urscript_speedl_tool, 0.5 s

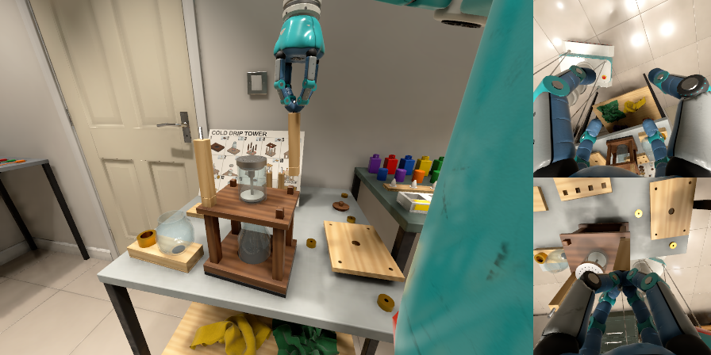R 54 -13 362, -1 100 1, 43 2 -90, 0, tips 0 -6 122, 4 0 121, 0 6 122, -8 0 122. L -382 -44 -189, 0 100 0, -98 0 -18, 77, tips 0 45 123, 45 0 123, 0 -46 123, -46 0 123. Base. Head -50 20. Camera 334, 0 34 94, 100 0 0

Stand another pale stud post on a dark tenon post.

speedl(in_tool([-0.001, 0.003, 0.020, 0.00, 0.00, 0.00]), a=5) # right
rq_move(255) # right
set_thumb([0.000, -0.013, 0.020]) # right
set_index([0.015, 0.000, 0.033]) # right
set_middle([0.000, 0.017, 0.034]) # right
set_ring([-0.016, -0.002, 0.032]) # right
speedl(in_tool([0.000, 0.000, 0.000, 0.00, 0.00, 0.00]), a=5) # left
rq_move(98) # left
set_thumb([0.000, 0.000, 0.000]) # left
set_index([0.000, 0.000, 0.000]) # left
set_middle([0.000, 0.000, 0.000]) # left
set_ring([0.000, 0.000, 0.000]) # left
set_base([0.000, 0.000, 0.000])
set_head([0.00, 0.00])
